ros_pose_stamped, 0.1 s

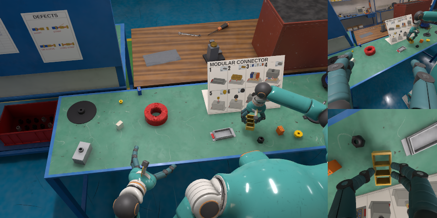R 485 -123 80, 1 0 -100, 29 96 0, 34, tips 0 -26 145, 12 26 146, -12 26 146. L 165 393 353, 83 -38 -41, -46 -88 -13, 126, tips 0 75 145, 12 -74 147, -12 -74 147. Base. Camera -307 383 1221, 63 -4 -78, -9 -100 -2
right_pose: {position: {x: 0.4854, y: -0.1233, z: 0.0798}, orientation: {x: 0.149, y: 0.989, z: 0.001, w: 0.005}}
right_gripper: {position: 0.0342}
right_thumb: {thumb_x: 0.0000, thumb_y: -0.0256, thumb_z: 0.1448}
right_index: {index_x: 0.0115, index_y: 0.0257, index_z: 0.1460}
right_middle: {middle_x: -0.0115, middle_y: 0.0258, middle_z: 0.1460}
left_pose: {position: {x: 0.1646, y: 0.3928, z: 0.3527}, orientation: {x: 0.804, y: -0.236, z: 0.540, w: 0.075}}
left_gripper: {position: 0.1261}
left_thumb: {thumb_x: 0.0000, thumb_y: 0.0751, thumb_z: 0.1454}
left_index: {index_x: 0.0115, index_y: -0.0741, index_z: 0.1465}
left_middle: {middle_x: -0.0115, middle_y: -0.0741, middle_z: 0.1465}
base: {forward: 0.0000, left: 0.0000, turn_left: 0.000}

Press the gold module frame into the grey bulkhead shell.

right_pose: {position: {x: 0.4825, y: -0.1030, z: 0.0866}, orientation: {x: 0.226, y: 0.974, z: 0.005, w: 0.003}}
right_gripper: {position: 0.0195}
right_thumb: {thumb_x: 0.0000, thumb_y: -0.0051, thumb_z: 0.1370}
right_index: {index_x: 0.0115, index_y: 0.0089, index_z: 0.1410}
right_middle: {middle_x: -0.0115, middle_y: 0.0090, middle_z: 0.1411}
left_pose: {position: {x: 0.1644, y: 0.3930, z: 0.3525}, orientation: {x: 0.804, y: -0.236, z: 0.540, w: 0.075}}
